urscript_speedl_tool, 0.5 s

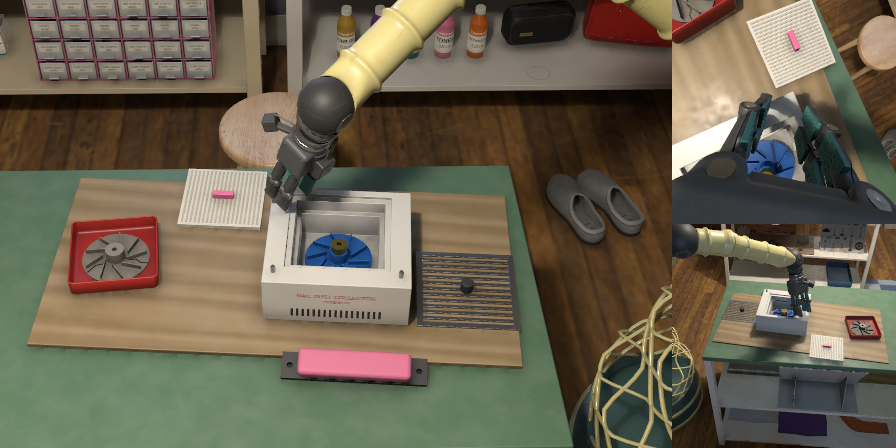R -58 1193 1291, -26 94 23, 68 0 74, 42. Base. Camera 1332, 1 70 71, 100 -2 0

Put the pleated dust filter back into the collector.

speedl(in_tool([0.124, -0.006, 0.043, 0.24, 0.42, -0.49]), a=5)
rq_move(158)
set_base([0.000, 0.000, 0.000])
